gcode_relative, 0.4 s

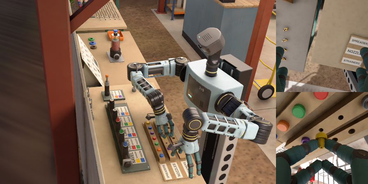R 323 68 968, -26 33 -91, -79 -62 0, 6, tips 19 -12 130, 19 10 130, -19 5 129, -19 -6 128. L 462 402 1126, 0 0 -100, 0 -100 0, 112, tips 19 66 131, 19 -66 131, -19 -66 131, -19 66 131. Base. Camera 1113 1166 2076, -40 -74 -54, -89 45 5

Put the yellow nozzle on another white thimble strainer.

T1 G91 G1 X41.4 Y-71.6 Z27.5 A0.0 B0.0 C0.0 S0.0
T1 M100 (thumb) 0.0 3.7 -2.1
T1 M100 (index) 0.0 -6.9 -4.2
T1 M100 (middle) 0.0 -5.4 -3.3
T1 M100 (ring) 0.0 4.8 -3.2
T2 G91 G1 X0.0 Y-0.4 Z0.1
